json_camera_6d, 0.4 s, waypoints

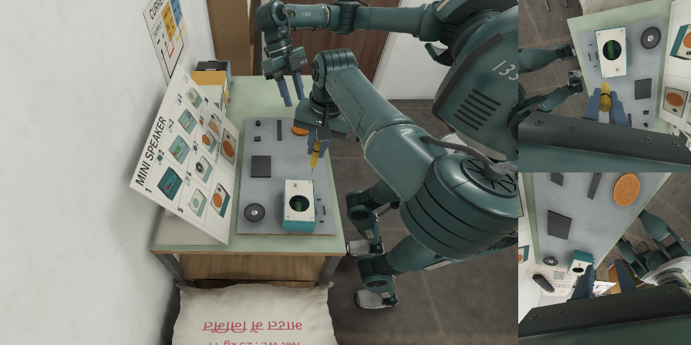R 97 -203 754, 32 84 43, 79 -49 36, 37. L 134 -52 640, 2 61 79, -91 -31 27, 16. Base. Camera 1489, -3 -62 -78
{"right": {"position": [0.097, -0.203, 0.754], "rotation": [-0.516, -0.223, 0.827, 0.794, -0.488, 0.363], "gripper": 0.037}, "left": {"position": [0.134, -0.052, 0.640], "rotation": [-0.416, 0.724, -0.550, -0.909, -0.315, 0.273], "gripper": 0.016}, "base": [0.000, 0.000, 0.000]}

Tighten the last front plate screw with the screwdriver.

{"right": {"position": [0.097, -0.203, 0.754], "rotation": [-0.515, -0.223, 0.828, 0.794, -0.488, 0.363], "gripper": 0.037}, "left": {"position": [0.135, -0.049, 0.648], "rotation": [-0.282, 0.761, -0.584, -0.959, -0.208, 0.191], "gripper": 0.000}, "base": [0.000, 0.000, 0.000]}
